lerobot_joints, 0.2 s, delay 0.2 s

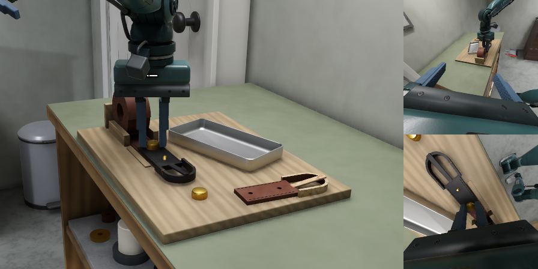R joints -60 137 52 105 -73 70 -18, 455 -220 42, 1 -1 -100, -94 34 -1, 20. L joints 19 40 17 144 -88 80 -27, 352 161 217, 49 -80 -33, -85 -36 -38, 110. Torso joints 344. Base. Camera 197 -920 329, 41 84 -35, 90 -43 4
{"right_j1.pos": -59.8, "right_j2.pos": 137.2, "right_j3.pos": 52.1, "right_j4.pos": 104.9, "right_j5.pos": -72.7, "right_j6.pos": 69.7, "right_j7.pos": -18.2, "right_grip.pos": 18, "left_j1.pos": 18.9, "left_j2.pos": 40.4, "left_j3.pos": 17.0, "left_j4.pos": 143.8, "left_j5.pos": -87.9, "left_j6.pos": 80.2, "left_j7.pos": -26.8, "left_grip.pos": 100, "t1.pos": 344.4, "forward.pos": 0.0, "left.pos": 0.0, "turn_left.pos": 0.0}

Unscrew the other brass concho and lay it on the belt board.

{"right_j1.pos": -60.1, "right_j2.pos": 137.3, "right_j3.pos": 52.3, "right_j4.pos": 104.5, "right_j5.pos": -72.6, "right_j6.pos": 70.0, "right_j7.pos": -70.1, "right_grip.pos": 9, "left_j1.pos": 18.9, "left_j2.pos": 40.4, "left_j3.pos": 17.0, "left_j4.pos": 143.7, "left_j5.pos": -87.9, "left_j6.pos": 80.2, "left_j7.pos": -26.9, "left_grip.pos": 100, "t1.pos": 344.5, "forward.pos": 0.1, "left.pos": 0.0, "turn_left.pos": 0.0}
